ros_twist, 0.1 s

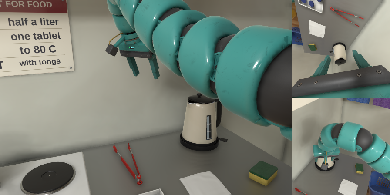R 767 -36 383, 25 -36 -90, 83 56 1, 70. Camera 100 210 523, 90 -33 -30, -35 -94 -2

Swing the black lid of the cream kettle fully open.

twist: {linear: {x: 0.070, y: -0.163, z: -0.019}, angular: {x: 0.43, y: -0.63, z: -1.21}}
gripper: {position: 0.042}
